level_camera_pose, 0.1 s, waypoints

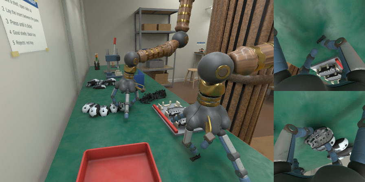R -86 363 748, -20 98 8, -97 -19 -18, 58, tips 0 -38 179, 143 0 160, 0 39 178, -142 0 161. L 213 349 373, 4 100 8, -91 7 -40, 23, tips 0 22 179, 146 0 157, 0 -21 179, -146 0 157. Camera 401, -1 35 94, 100 1 0
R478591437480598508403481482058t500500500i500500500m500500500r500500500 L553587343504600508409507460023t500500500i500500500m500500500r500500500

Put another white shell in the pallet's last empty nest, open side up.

R478591437480598508403481482042t500507497i496500503m500490496r508500506 L553587343503600508409506460023
